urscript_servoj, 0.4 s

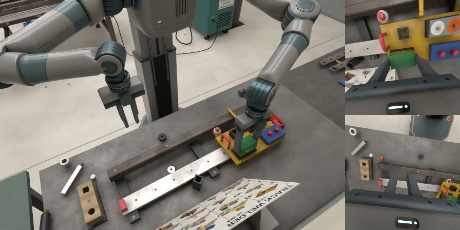R joints 69 71 -70 134 -95 94 -116, 425 -357 258, 0 0 -100, 5 100 0, 28. L joints 80 14 -104 82 78 -68 69, 651 7 104, 9 -5 -99, 5 100 -5, 80. Torso joints 829. Base. Camera 926 -448 835, -58 30 -76, 51 86 -5
servoj([1.2081, 1.2406, -1.2275, 2.3369, -1.6588, 1.6475, -2.0177]) # right
rq_move(200) # right
servoj([1.4008, 0.2481, -1.8065, 1.4367, 1.3658, -1.1937, 1.2050]) # left
rq_move(96) # left
set_torso([0.829])
set_base([0.000, 0.000, 0.0000])

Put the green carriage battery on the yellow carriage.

servoj([1.2082, 1.2406, -1.2276, 2.3388, -1.6589, 1.6480, -2.0156]) # right
servoj([1.3875, 0.1876, -1.7981, 1.3000, 1.4624, -1.2680, 1.1020]) # left
rq_move(117) # left
set_base([0.000, 0.000, -0.0003])
